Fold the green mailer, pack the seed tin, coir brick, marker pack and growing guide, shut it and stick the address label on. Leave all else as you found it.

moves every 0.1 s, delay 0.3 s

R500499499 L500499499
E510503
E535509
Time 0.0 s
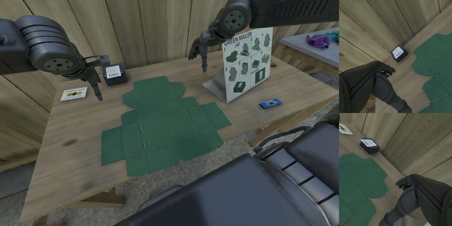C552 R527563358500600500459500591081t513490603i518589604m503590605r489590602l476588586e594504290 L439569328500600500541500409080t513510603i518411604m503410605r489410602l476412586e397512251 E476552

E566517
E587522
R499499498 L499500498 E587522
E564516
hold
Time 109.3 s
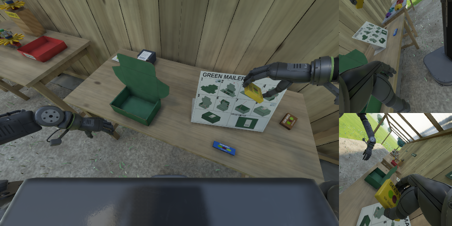C558 R568571314475596516417471548052t513509605i518573606m504574605r489571602l477571592e631545232 L423630300492600498404492474074t513504604i518417606m503417605r489417602l477418589e372550240 E500558

Rt500513499
hold
hold
hold
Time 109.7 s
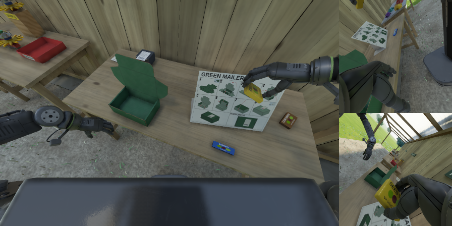C558 R567572314475596515417471548052t513509605i518573606m504574605r489571602l477571592e628545231 L422630300492600498404491474074t513504604i518417606m503417605r489417602l477418589e369550240 E500558

hold
R478512505499499499500
R453523510499499497500
R432533515498499496500
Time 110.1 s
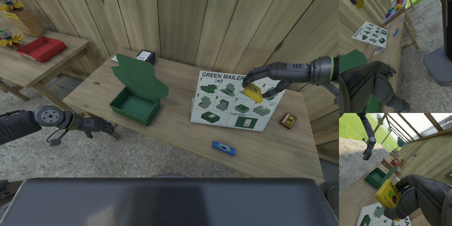C558 R567572314475596515417471548052t513509605i518573606m504574605r489571602l477571592e629545231 L422630300492600498404492474074t513504604i518417606m503417605r489417602l477418589e370550240 E500558

R425535517498499496500
R424536517498498496500
R424537516498498496500
R424537516499498496500e465533579
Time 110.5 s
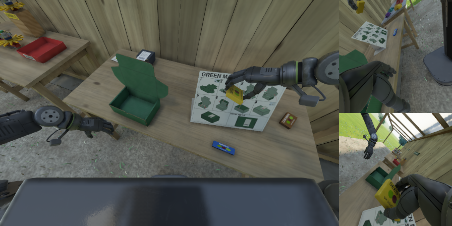C558 R553579318478597513416475548052t513509605i518573606m504574605r489571602l477571592e629549242 L422630300492600498404491474074t513504604i518417606m503417605r489417602l477418589e370550240 E500558

R423536517499499497500e457531576
R423536517499499496500t499512499
R423537517499499496500
R424538517499499496500
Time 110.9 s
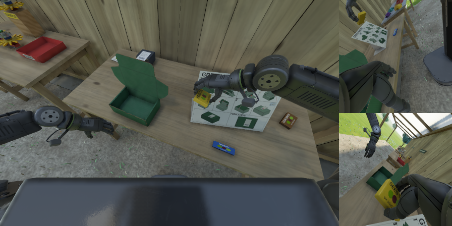C558 R533590322482598510414479547052t513509605i518573606m504574605r489571602l477571592e622560267 L422630300492600498404491474074t513504604i518417606m503417605r489417602l477418589e370550240 E500558

R425538518499498496500
R427537521499498496500
R428537526499498496500
R431538532499499496500
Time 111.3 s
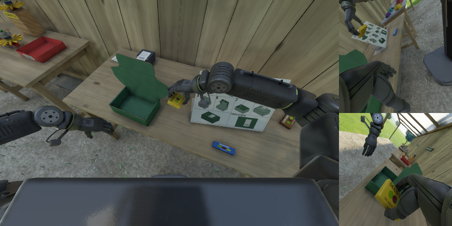C558 R508602328486599507412484546052t512509605i518573606m504574605r489571602l477571592e605570289 L422630299492600498404491474074t513504604i518417606m503417605r489417602l477418589e370550240 E500558

R433538536499499496500t501512499
R435539539499499496500e420507519
R439541539499499496500
R451551534500499497500
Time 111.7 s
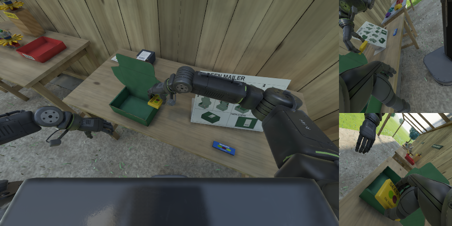C558 R483616338491600504411490544052t512509605i518573606m504574605r489571602l477571592e581577301 L422630299492600498404491474074t513504604i518417606m503417605r489417602l477418589e371550240 E500558

R465563525500499498500
R481574514501500499500
R493579506t502512499m499497500
R500571501
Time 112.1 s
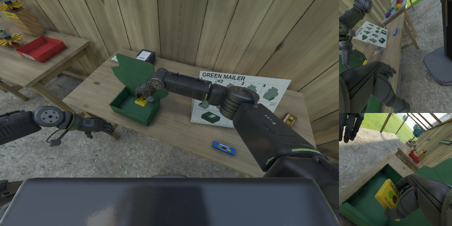C558 R464631350496600502410495543052t512509605i518573606m504574605r489571602l477571592e556580306 L422630299492600498404492474074t513504604i518417606m503417605r489417602l477418589e371550239 E500558

R502558499
R502536498
hold
hold
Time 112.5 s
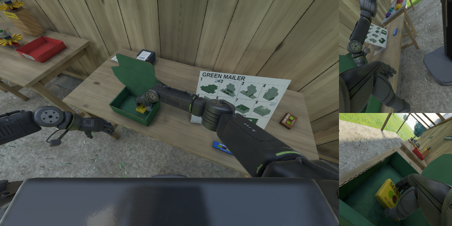C558 R460654353496600502410496542052t513509605i518573606m503574605r489571602l477571592e541589301 L422630299492600498404492474074t513504604i518417606m503417605r489417602l477418589e371550239 E500558

R502502500
hold
hold
Rt499513499
Rt499506500i500496500m500499500r500499500
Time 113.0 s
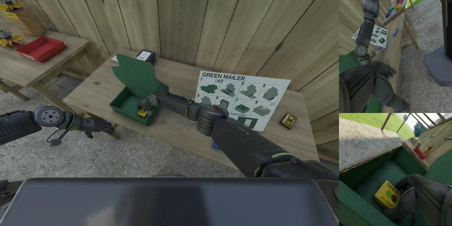C558 R460661353496600503410496543052t513509605i518573606m503574605r489573602l477571592e537593298 L422630299492600498404492474074t513504604i518417606m503417605r489417602l477418589e371550240 E500558

R502499499t501500500i500500501m500499500r500500501
R502486500t500499500i500501500m500501500r500501500l500501500
R502463499t500499500i500502500m500502500r500502500l500502500e520484514
R502439499t500498500i500502500m500503500r500503499l500503500
R503425497t500497500i500503500m500503500r500503500l501501500
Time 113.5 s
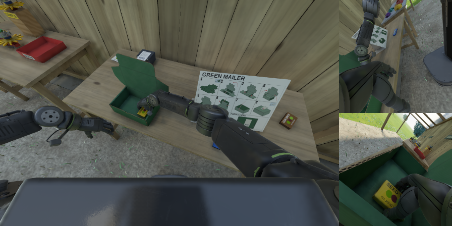C558 R460661353496600503410496543054t514508605i518574606m503574605r489574603l477571592e537593298 L422630300492600498404492474074t513504604i518417606m503417605r489417602l477418589e371550240 E500558

R512427491t500490500i500508500m500508500r500508500l500507498
R527439480499499499500t499491500i500506500m500505500r500506500l500507498
R543457468499498498500i500503500
R557476460498497498500
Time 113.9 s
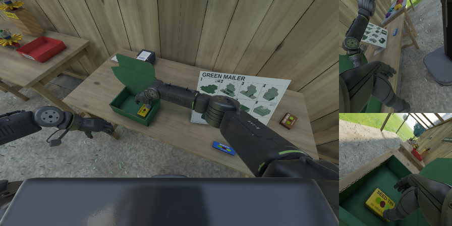C558 R461643353496600503410495543059t514505605i518577606m503577605r489577602l477573592e544587303 L422630299492600498404492474074t513504604i518417606m503417605r489417602l477418589e371550239 E500558

R566490456498496498500l500502499e573496489
R571497456498496498500
R573499459498496497500i500500499
R574499462498497497500
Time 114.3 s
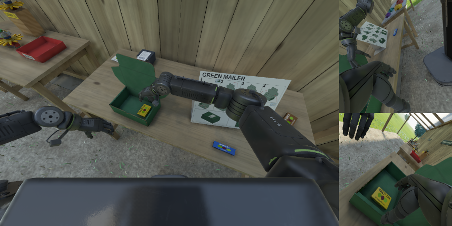C558 R474630343498600503409497541072t513497605i518582606m503582605r489582602l477581590e562582305 L422630299492600498404492474074t513504604i518417606m503417605r489417602l477418589e371550239 E500558

R575500464498497497500
R576500467498497498500
R577500468498496498500
R578500469498496498500e559476452
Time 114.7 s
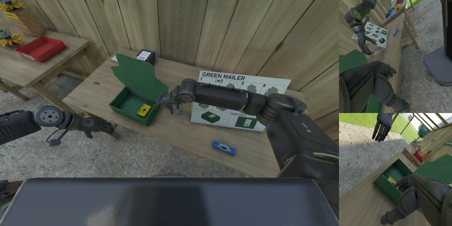C558 R496629331500600502407499538072t513497605i518581605m503582605r489582602l477582589e585580298 L422630299492600498404492474074t513504604i518417606m503417605r489417602l477418589e371550239 E500558

R578500470498496497500
R578500470498497497500
R577500470498497497500
R578500470498497497500
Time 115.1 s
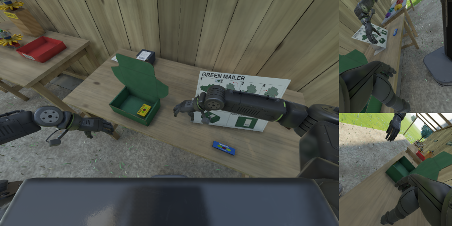C558 R521629321502600501406502534072t513497605i518582605m503582605r489582602l477582589e606575285 L422630299492600498404492474074t513504604i518417606m503417605r489417602l477418589e370550240 E500558

R577499470498496498500
R578499470498496497500
R577499470
R577500471499497497500
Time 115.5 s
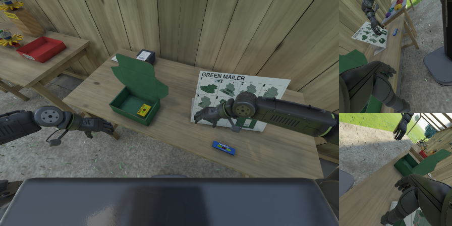C558 R545629312505600499405505531072t513497605i518582605m503582605r489582602l477582589e621566266 L422630299492600498404492474074t513504604i518417606m503417605r489417602l477418589e370550240 E500558

R565500475
R542499484
R520499492499499499500
hold
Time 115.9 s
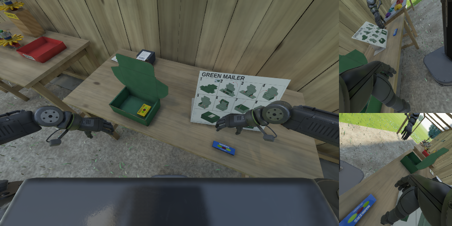C558 R569629303507600498404507527072t513497605i518582605m503582605r489582602l477582589e628556246 L422630300492600498404492474074t513504604i518417606m503417605r489417602l477418589e370550240 E500558

R502500499
hold
hold
hold
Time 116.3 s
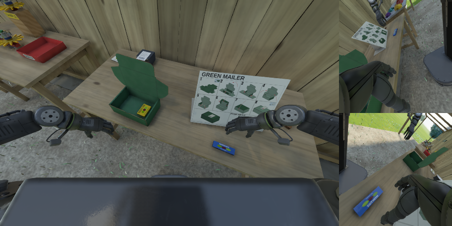C558 R577629300508600498404508526072t513497605i518582605m503582605r489582602l477582589e629552240 L422630300492600498404492474074t513504604i518417606m503417605r489417602l477418589e370550240 E500558

hold
hold
R500500500
hold
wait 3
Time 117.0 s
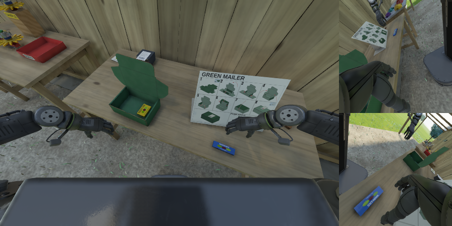C558 R577629300508600497404509526072t513497605i518582605m503582605r489582602l477582589e629552239 L422630300492600498404492474074t513504604i518417606m503417605r489417602l477418589e370550240 E500558

B503494498
B507484495
B513471492
R506502501 B518460489
B522451486
B525445484
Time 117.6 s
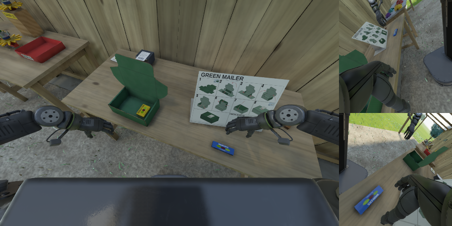C558 R578629301509600498404509526072t513497605i518582605m503582605r489582602l477582589e631552241 L423630300492600498404492474074t513504604i518417606m503417605r489417602l477418589e372550241 E500558

B527440483
B528438483
B527439483
B526443483
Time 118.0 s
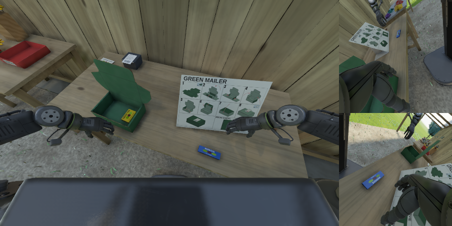C558 R578629300508600497404509526072t513497605i518582605m503582605r489582602l477582589e629552239 L422630300492600498404492474074t513504604i518417606m503417605r489417602l477418589e370550240 E500558

B523449485
B520457487
B515466490
B510478493
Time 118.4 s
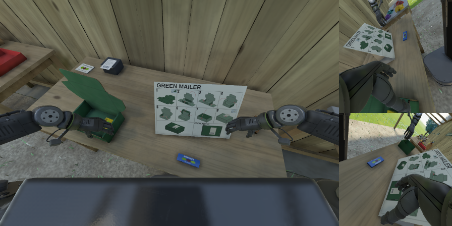C558 R577629300508600497404509526072t513497605i518582605m503582605r489582602l477582589e629552239 L422630299492600498404491474074t513504604i518417606m503417605r489417602l477418589e370550240 E500558

B505490497
hold
hold
hold
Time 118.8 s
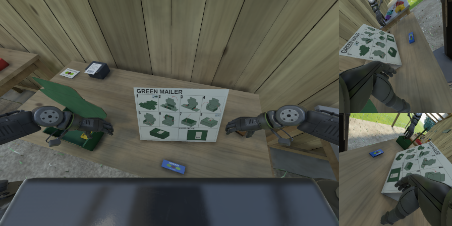C558 R577630300508600497404508526072t513497605i518582605m503582605r489582602l477582589e628552238 L421629299491600498404491474074t513504604i518417606m503417605r489417602l477418589e369550239 E500558

hold
hold
R519500514501507502500t500495499i500505500m501505500r500505500l500504498
R534499528501515503500t500492499i500507499m501508500r500506500l499506497
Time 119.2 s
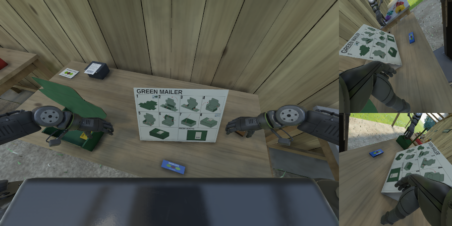C558 R578629300509600498404509526072t513497605i518582605m503582605r489582602l477582589e630552240 L422630300492600498404492474074t513504604i518417606m503417605r489417602l477418589e371550240 E500558

R548499540502521504500i500506499r500506500
R553500545502524504500m500504500r500504500
R555500546503524503500
R554502545503524503500
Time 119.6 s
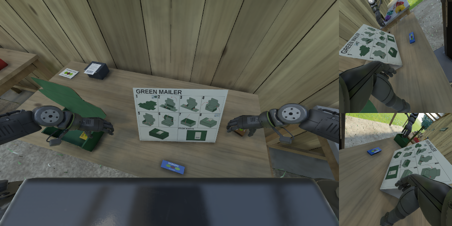C558 R581629304507600497405507532081t513493604i518587605m504586606r489586602l477585587e629552240 L422630300492600498404491474074t513504604i518417606m503417605r489417602l477418589e370550240 E500558

R545516536503520502500
R532533526502515502500
R519551515
R509559507501504500500
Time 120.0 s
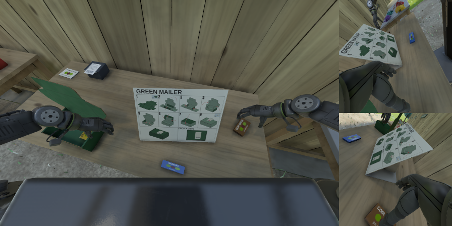C558 R598630318501600498417502555081t513489603i518589604m504590606r489590602l476588586e629554243 L422630300492600498404492474074t513504604i518417606m503417605r489417602l477418589e370550240 E500558

R503546501
R500527499
hold
hold
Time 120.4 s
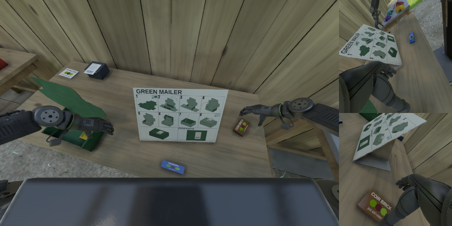C558 R607643326499600499425500566081t513489603i518589604m504590606r489590602l476588586e627560250 L422630300492600498404492474074t513504604i518417606m503417605r489417602l477418589e370550240 E500558

hold
hold
hold
hold
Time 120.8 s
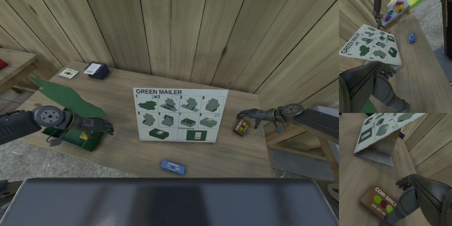C558 R607649326499600500425500566081t513489603i518589604m504590606r489590602l476588586e626563252 L422630300492600498404491474074t513504604i518417606m503417605r489417602l477418589e370550240 E500558

R499499499
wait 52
R500514498501500500500t500509501i500492501m500496499r500495500l500497502
R500529497502500501500t500515501i500487501m500490499r500490500l501493504
R500537496t500516501i500486501m500488500r500488500l501491504
R500533497t500513500i500488500m500487500r500488500l501490504
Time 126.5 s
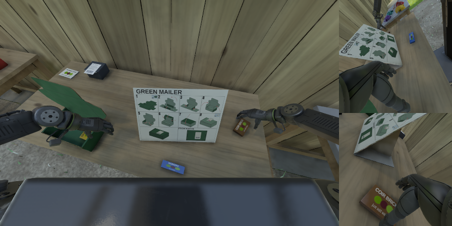C558 R607649326499600500425500566081t513489603i518589604m504590606r489590602l476588586e626563252 L422630300492600498404491474074t513504604i518417606m503417605r489417602l477418589e370550240 E500558

R499522498t500512500i500488500m500487500r500488500l500491503
Rt500501500i500494500m500488500r500488500l500490502
Rt500506500i500499500m500502500r500496500l500495501
Rt500512500i500498500m500503500r501500500
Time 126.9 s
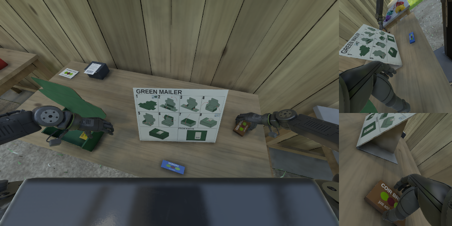C558 R607658325498600501425498566061t513504604i518576605m504579605r489579602l477580590e625569254 L422630300492600498404492474074t513504604i518417606m503417605r489417602l477418589e370550240 E500558

R501502498t501518499i500496500m500503500r501500500
Rm500499500r501500500
Rt501515499r500499500
Ri499493500
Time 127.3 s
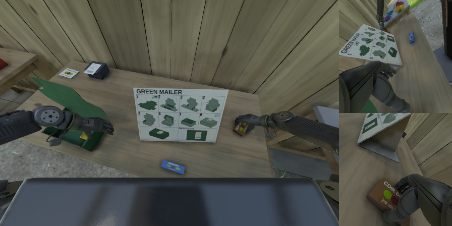C558 R607661325499600502425498566056t512504604i518572605m504572605r489571602l477570592e624570255 L422630300492600498404492474074t513504604i518417606m503417605r489417602l477418589e370550240 E500558

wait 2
R500487499 L509476497501497496500
R500471500 L518454497503494492500
R500450500 L527435499504492488500
R500435499 L532430503505491487500
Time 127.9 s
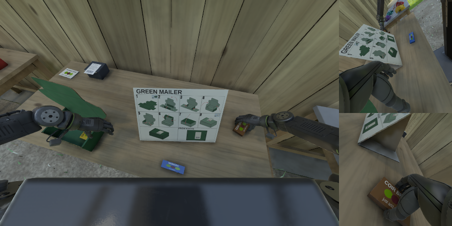C558 R607662325499600502425498566054t513507604i518573605m504574605r490574602l477571592e624570255 L422630300492600498404492474074t513504604i518417606m503417605r489417602l477418589e370550240 E500558

R498426497 L533429509505491487500
R494427494500499500500 L530429515505491487500
R479445482499492500500 L519428520505491487500
R463467468499483500500 L506428523505491486500
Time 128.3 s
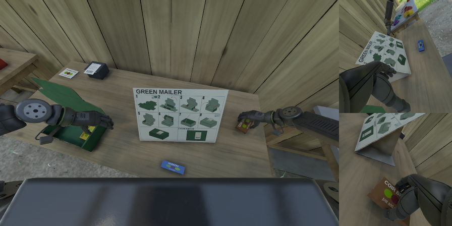C558 R607649325499600502425498566054t513508604i517574605m503574605r489574602l477571592e626563250 L429613300502600501406502466074t513504604i518417606m503417605r489417602l477418589e370541235 E500558

R449486456499476500500 L492428524506491486500
R443495450499473500500 L483431523506492487500
R440499448499473499500 L484450516505494491500
R443500450499474499500 L490471509
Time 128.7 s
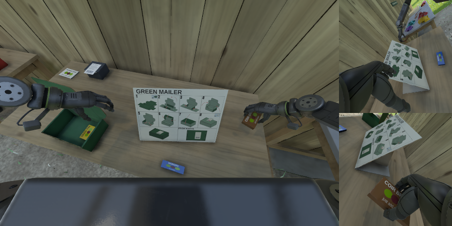C558 R602630321499600501421499561054t513508604i517574605m503574605r489574602l477571592e629554242 L437590306515599507411516458074t513504604i518417606m503417605r489417602l477418589e371538233 E500558

R458500464499481500500
hold
hold
R498500497
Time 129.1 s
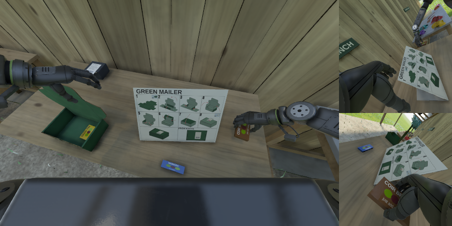C558 R584629305501600501406500535054t513508604i517574605m503574605r489574602l477571592e629551238 L433572312525596514417528452074t513504604i518417606m503417605r489417602l477418589e371537230 E500558

hold
hold
hold
hold
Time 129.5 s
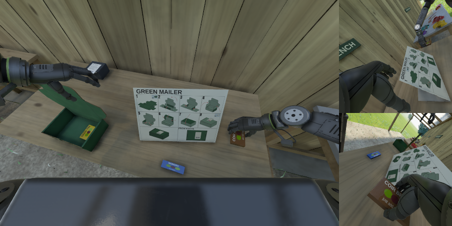C558 R578629300500600500404500527054t513508604i517574605m503574605r489574602l477571592e629550238 L433572313525596515417529452074t513504604i518417606m503417605r489417602l477418589e371537230 E500558

B499503499
B499508497
B498514494
B497520491
B496525488
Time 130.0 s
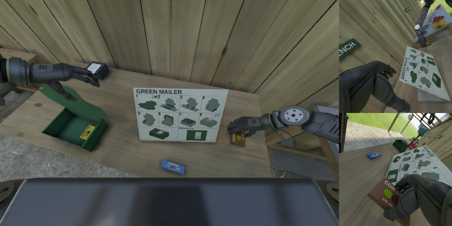C558 R578629300500600500404500526054t513508604i517574605m503574605r489574602l477571592e629551238 L433572313525596515417529452074t513504604i518417606m503417605r489417602l477418589e371537230 E500558

B495531486
B494536484
B493541482
B493546479
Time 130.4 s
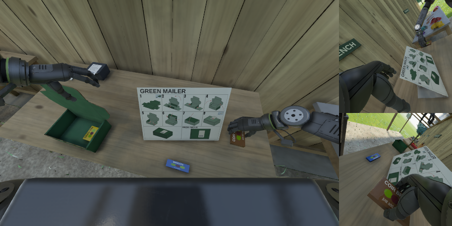C558 R577629300500600500404500526054t513508604i517574605m503574605r489574602l477571592e630550239 L433572313525596515417529452074t513504604i518417606m503417605r489417602l477418589e372537229 E500558

B493551477
R498499499 B492555475
B492559474
B491563472
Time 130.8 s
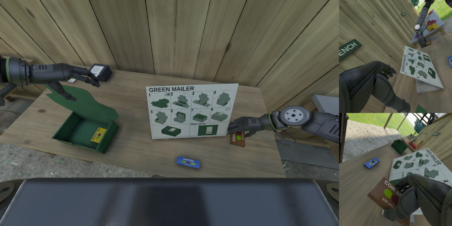C558 R577629300500600500404500526054t513508604i517574605m503574605r489574602l477571592e631550240 L433572313525596515417529452074t513504604i518417606m503417605r489417602l477418589e373537229 E500558

B491566470
B490568469
B490570468
B490573467
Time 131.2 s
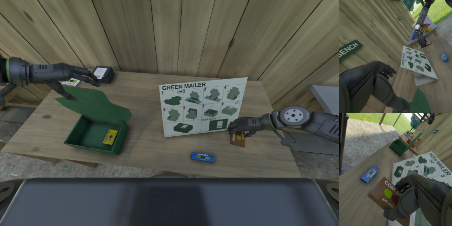C558 R578629300500600500404500526054t513508604i517574605m503574605r489574602l477571592e632551240 L433572313525596515417529452074t513504604i518417606m503417605r489417602l477418589e374537229 E500558

B490574467
B490575467
B489575466
B489576465
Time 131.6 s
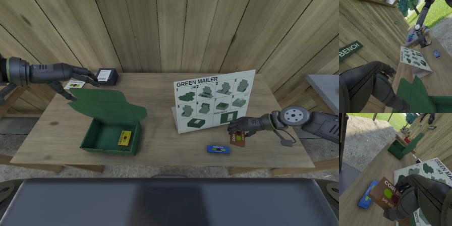C558 R578629300500600500404500526054t513508604i517574605m503574605r489574602l477571592e632551241 L433572313525596515417529452074t513504604i518417606m503417605r489417602l477418589e375537229 E500558

Rt500513499i501493500r499498500 B489576466
B490575467
B490573467
B490571468
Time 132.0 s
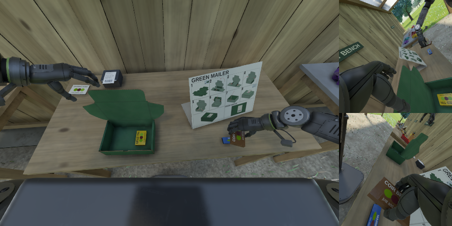C558 R578629300500600500404500526054t513508604i517574605m503574605r489574602l477571592e633551241 L433572313525596515417529452074t513504604i518417606m503417605r489417602l477418589e375537229 E500558

B490569469
B491567470
B491564471
B491560473
